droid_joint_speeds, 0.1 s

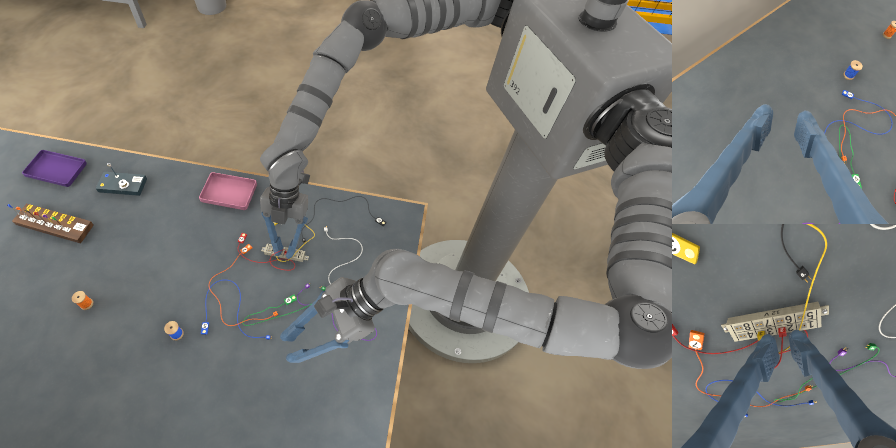R joints 97 0 -132 54 -63 51 148, 690 32 42, 18 27 -95, -84 54 0, 13. L joints 91 54 -99 98 -150 58 48, 731 318 186, 77 0 -64, 0 -100 0, 25. Camera 730 610 1016, -16 -52 -84, -95 31 -2

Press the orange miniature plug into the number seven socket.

[0.32, 0.27, -0.04, 0.56, -0.03, -0.11, 0.19, 0.81, 0.00, -0.37, -0.05, -0.15, -0.11, 0.46, 0.18, 0.71]
